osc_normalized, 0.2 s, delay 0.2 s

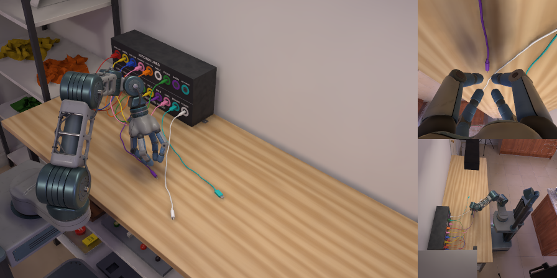R 424 -134 74, -13 -47 -87, 52 -78 34, 31, tips 0 -25 158, 25 0 157, 0 25 158, -25 0 157. Base. Camera -324 -940 1026, 63 48 -62, 64 -77 5

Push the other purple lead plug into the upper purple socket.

[-0.001, -0.004, -0.110, 0.000, 0.000, 0.000, 0.61, 0.000, 0.000, 0.000, 0.000, 0.000, 0.000, 0.000, 0.000, 0.000, 0.000, 0.000, 0.000, 0.000, 0.000, 0.000]
